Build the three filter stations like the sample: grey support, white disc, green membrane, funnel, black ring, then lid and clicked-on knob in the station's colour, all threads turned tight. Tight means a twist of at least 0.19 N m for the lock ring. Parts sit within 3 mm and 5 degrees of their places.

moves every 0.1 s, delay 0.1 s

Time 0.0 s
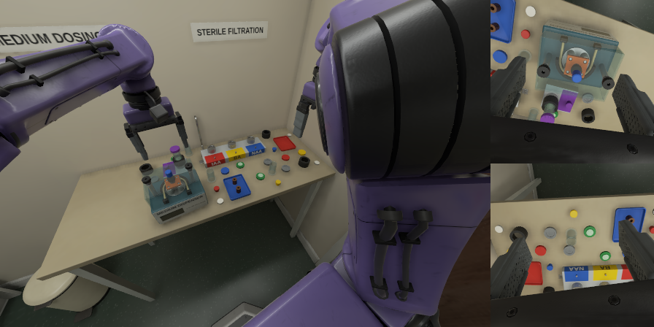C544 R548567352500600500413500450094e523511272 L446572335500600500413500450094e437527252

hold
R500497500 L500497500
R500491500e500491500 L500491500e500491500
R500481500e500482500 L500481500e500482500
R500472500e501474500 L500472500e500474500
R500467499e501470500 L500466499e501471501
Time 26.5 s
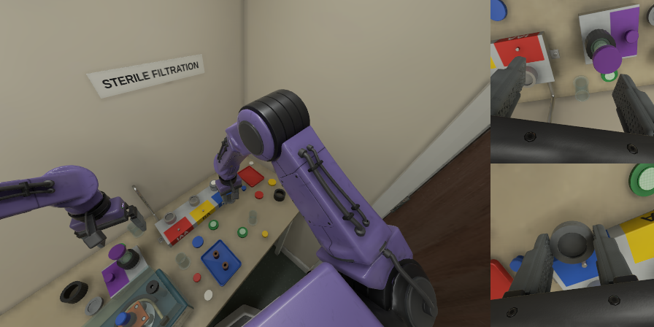C544 R481653352500600501415500447044e510535305 L412620298500600500410500457094e411519229

R425490505500480501500e486528510
R425491505500480501500e487535514
R427491505500481501500e485540513
R439492504500484501500e487538511
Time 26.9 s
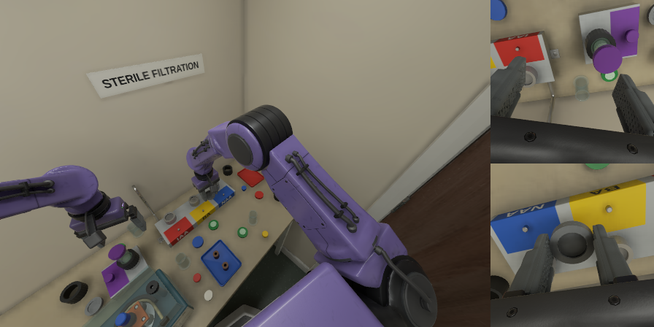C544 R459649354500600500428500430044e505543306 L412620298500600500410500457094e411518228

R454494504500488501500e490533509
R472496503e494522506
Re498512504
hold
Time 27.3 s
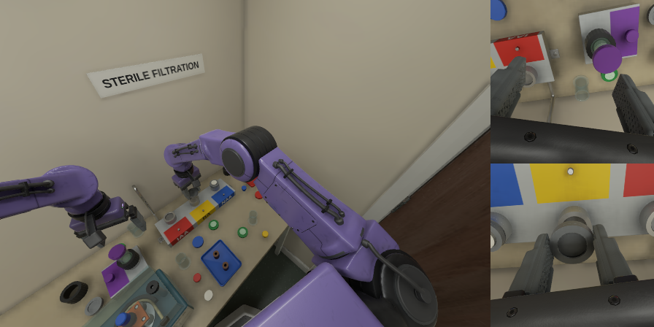C544 R443647355500600500439500421044e501554310 L412620298500600500410500457094e411518228

hold
hold
hold
R500511501
R501521502
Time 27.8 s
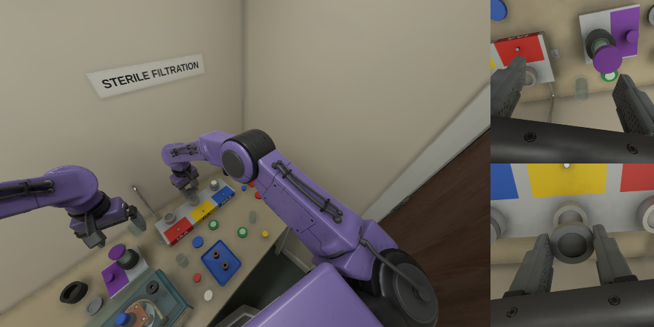C544 R441647355500600500440500420044e501555310 L412620298500600500410500457094e411519228

R501529502
R501530502
R500525501
R500519500
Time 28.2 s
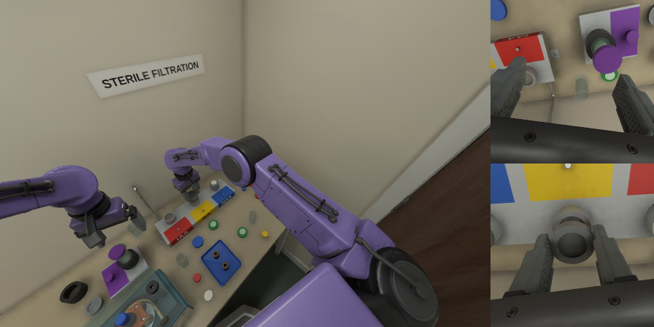C544 R441653356500600500440500420044e500560311 L412620298500600500410500457094e411518228

R500512499
R500508499
hold
R500502500
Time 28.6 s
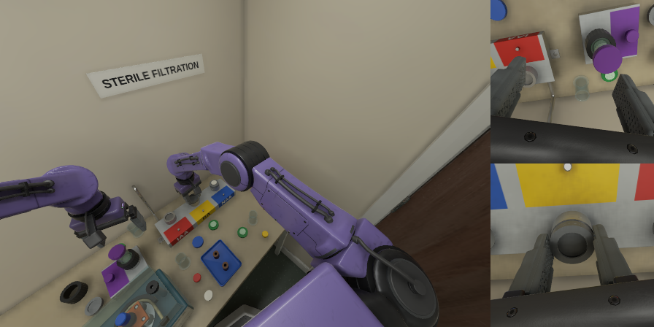C544 R441659356500600500440500420044e499563312 L412620298500600500410500457094e411519228

hold
hold
R500501500500500500513
hold
hold
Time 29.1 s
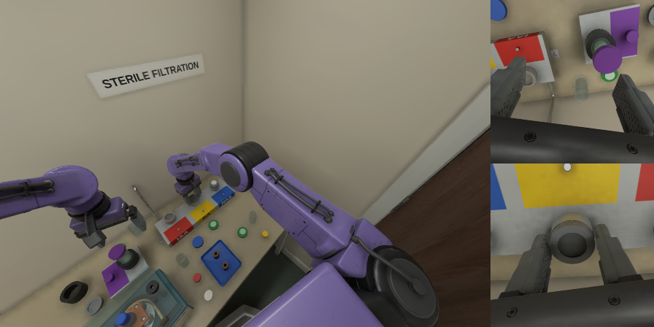C544 R441660356500600500440500420057e499564312 L412620298500600500410500457094e411519228

hold
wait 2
R508485496500497500500
R517473490500493500500
R535470481500486500500
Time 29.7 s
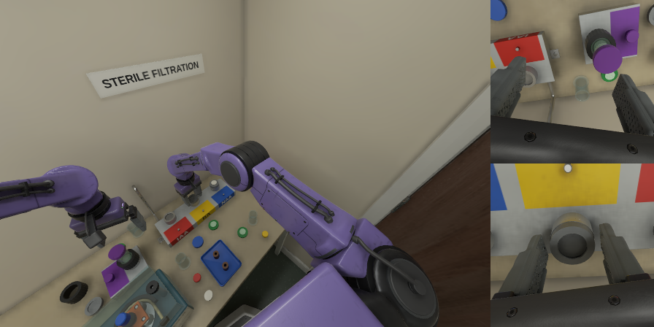C544 R442658355500600500441500419057e500563311 L412620298500600500410500457094e411518228

R551479470500480500508
R563489463500475500500
R568496459500473500500
R570499458500472499500
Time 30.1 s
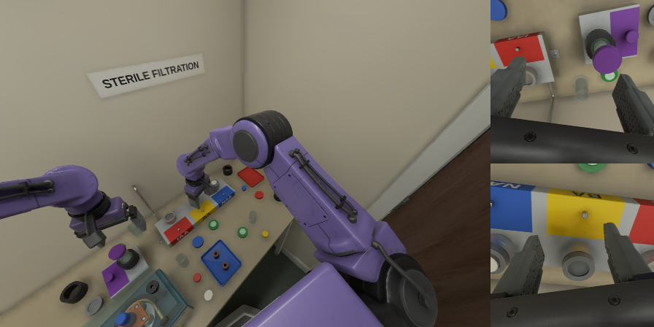C544 R454652349499600501455500411065e507545310 L412620298500600500410500457094e411519228

R570501458499472499500
R569504458499472499500
R568510459499473499500
R563524462499475499500
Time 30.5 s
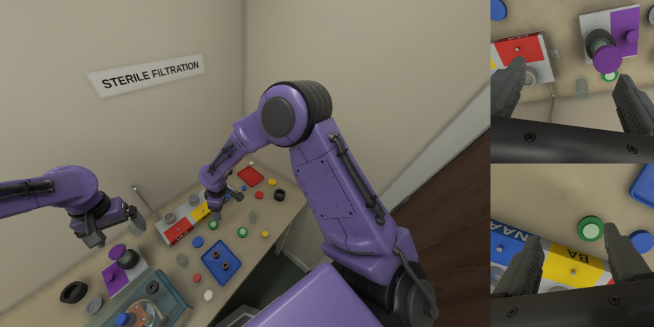C544 R477652335499600501487501401065e519531308 L412620298500600500410500457094e411519228

R556538466499478500500
R544544474499483500500
R531542481500487500500
R518529489
